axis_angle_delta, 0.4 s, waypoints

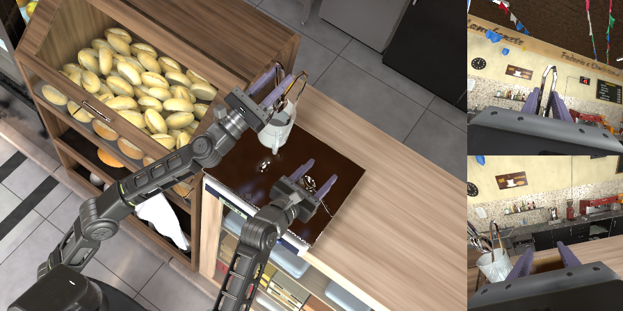R 635 -251 668, 97 -7 -24, -6 -100 6, 58. L 718 -50 819, 91 -17 37, -18 -98 -1, 30. Camera -39 -377 1924, 41 23 -88, 60 -80 7

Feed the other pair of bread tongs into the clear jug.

right position: 0.0 0.0 0.0; rotation: -0.96 -0.26 0.10 0.1
left position: -0.1 0.2 0.0; gripper: 2.6
